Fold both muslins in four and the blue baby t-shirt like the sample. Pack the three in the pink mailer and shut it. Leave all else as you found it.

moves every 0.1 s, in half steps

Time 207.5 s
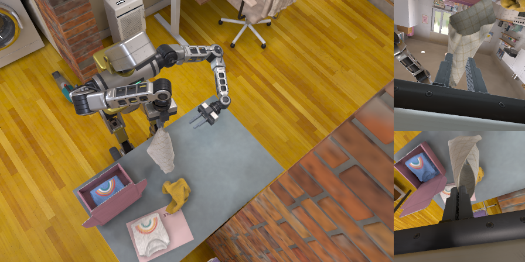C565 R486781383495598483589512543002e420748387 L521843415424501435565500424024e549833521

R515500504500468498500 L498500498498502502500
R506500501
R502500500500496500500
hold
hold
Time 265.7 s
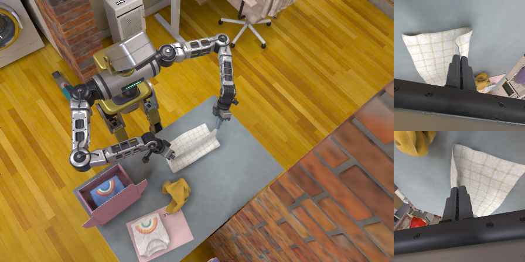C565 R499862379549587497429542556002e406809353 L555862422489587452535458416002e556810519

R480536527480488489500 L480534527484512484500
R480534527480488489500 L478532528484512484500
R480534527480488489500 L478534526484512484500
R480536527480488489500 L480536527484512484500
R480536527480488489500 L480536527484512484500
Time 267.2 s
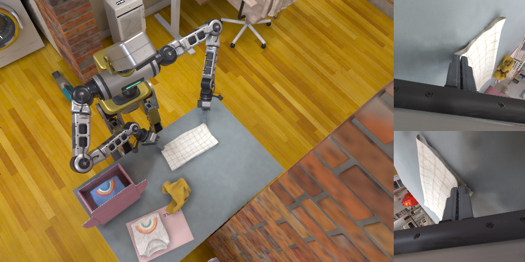C565 R486884398569570480433572519002e400832357 L541883440500570428500428430002e544804539

hold
hold
R497500505 L502500500
R493500507500500500510 L506500497500500500510
R493498505500500500507 L504500497500500500507
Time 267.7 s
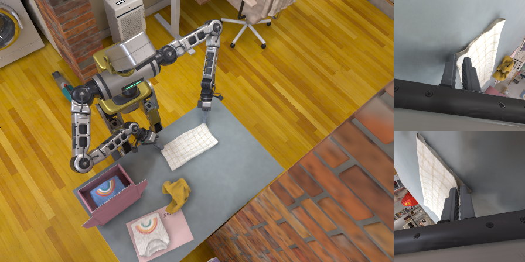C565 R485883399569570480433572519012e400832357 L542884440500570428500428430010e544804539

hold
R500500500
R502500500500500500507 L502500500500500500507
L502498500
R500496500 L500496500
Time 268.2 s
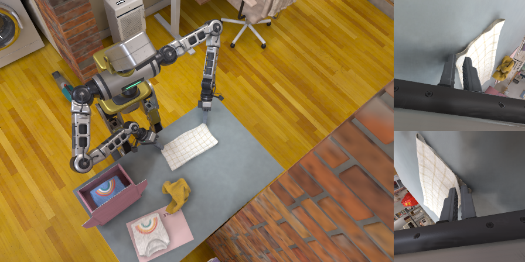C565 R485883399569570480433571519008e400832357 L542883440500570428500428430014e544804538

R494492503 L499492504
R488488504 L499488510
R482482505 L501484518
R479478505e489484494 L501482520
R484486504 L500488514
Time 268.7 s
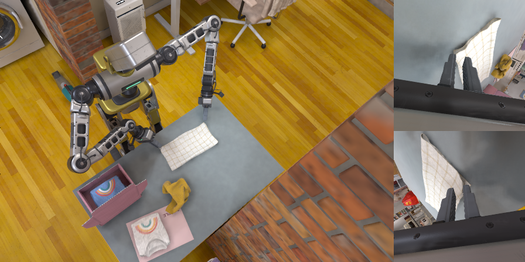C565 R481879400569570480433572519015e398830356 L542879443500570428500428430014e541800541

L499496504
R500500500
L500500500
hold
R502498500500498500500 L502498498500498500500
R505490493501492506500 L508492489501490504500
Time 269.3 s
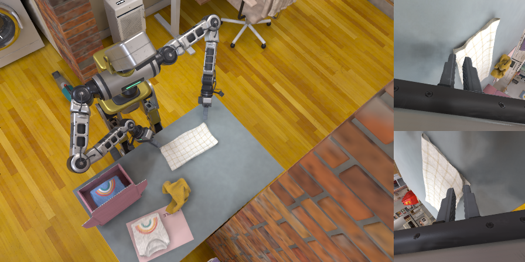C565 R481879400569570481432571518015e397829356 L542879443500570428501428430014e541799542

R506480487502486514503 L513486478501480510503
R508476485504482516500 L514484474502476512500
R508478485504482516500 L512482472502476512500
R508478485504482516500 L510482472502476512500
R508478485504482516504 L508484473502476512500
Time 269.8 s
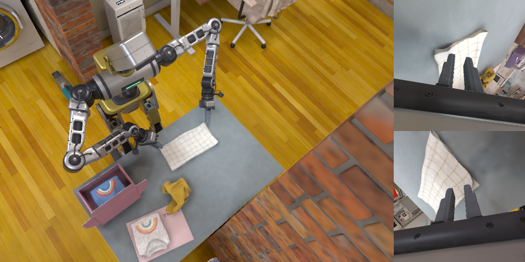C565 R483873396560580494420560508022e397815353 L546874436508572431524431432017e543803539

R510480482504482516500 L506486473502474512500
R510484484505482518500 L502486473502474512503
R510488484503482518500 L498488476502476512500
R510490484502482516504 L495490479502476512500
R510492484504484516500 L493492481502476512500
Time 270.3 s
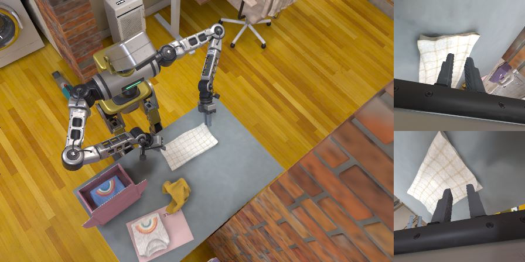C565 R486869391547588506412547496026e399803352 L545871429516574435547436439020e548807533

R512494482504484516500 L489494483502476512500
R513496482504482516500 L486496486500474514500
R513500480502484514500 L482496485500474514503
R515500480502484514500 L477498483502474514500
R517502475502484514503 L473498480502474514500
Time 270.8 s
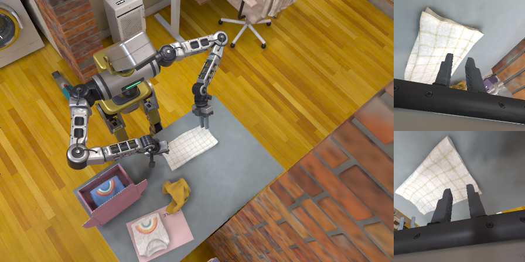C565 R490868386532594515408534483028e405800353 L540870425521578441568445453023e553811525

R517502475504486514500 L468498478502474512500e525512440
R517502475504486514500 L466498477504474512500e526512431
R519502475502484514500 L466498473502474514500e519522426
R519502477502484514500 L462500473502472516503e517524423
R517502477504486514500 L461500471502472514500
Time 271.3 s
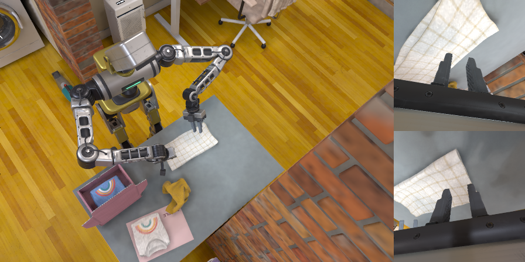C565 R494869379517596522407523471029e414802355 L531870418526582448585455471026e559816506

R515502478504486512503 L459498470502474512500
R513502482502484512500 L459498470502474514500
R512502484502484514505e539500514 L459500472502474514500
R510502488502486514500e541498516 L460500474502474514500
R507502491502486512500 L459500472502474514503
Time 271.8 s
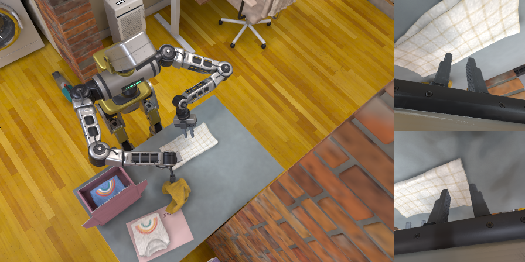C565 R498869375502597526410513458034e425803358 L520869410527586457594467493026e559821484

R503506493501490510500 L460502474502474514500
R503506495501494506500 L460502476502474512500
R504506497501496504500 L458504478502474512500
R504506497501496504500 L454506478502474514500
R504508497 L453508481502474514500
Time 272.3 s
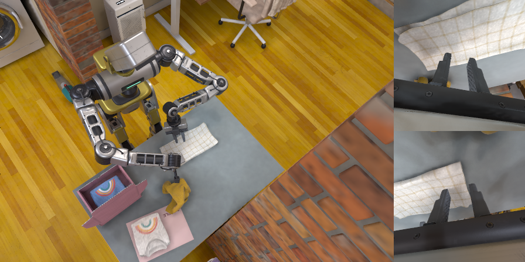C565 R499871374495596527412508453034e430804361 L508870404526590465596479517029e553827466

R504510497500496502500 L453508483502476514503
R502510498501496504500 L451508483502476512500e468518448
R502510500501496504500 L449512485502474512500e466516448
R504512501501496504500 L447514486502474514500e466506450
R504512499501496504500 L445514486502474514500e469496452
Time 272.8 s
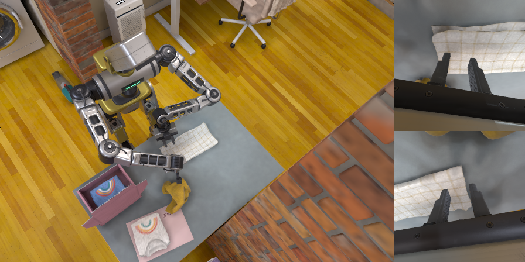C565 R500874373490596528414506450034e434807362 L494874400522594473591490539032e545832452

R502512502500496502500 L445512484502474514500e469488452
R502512502500496502500 L448512488502476512500e470494460
R502508500 L469508493501486508500e481500479
hold
L500500500
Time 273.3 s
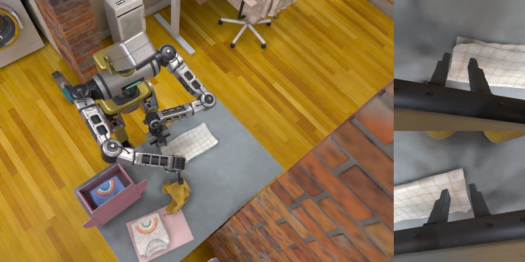C565 R500876373488595528415505448034e436808364 L485876398519596477585495552032e538830443

hold
R500502500 L500502498500500500503
R500514500502500502500 L503514495498498498500
R502526500505498503500 L505528493495498497500
R504532499505496503500 L505532491495498497500
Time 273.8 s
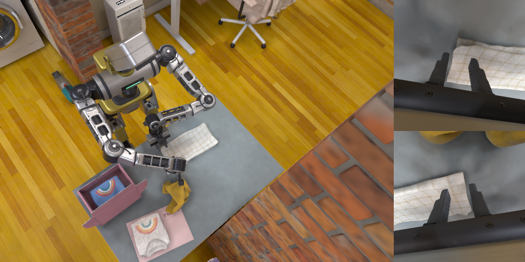C565 R500879373487595530415505447034e437810365 L486880396521595476585495553035e538832444

R502532500504498501500 L505532491495498497500
R500528500 L501526494
R500520498 L500520498
R500516500 L500516500
R502516502500498500496 L502514502500500500494
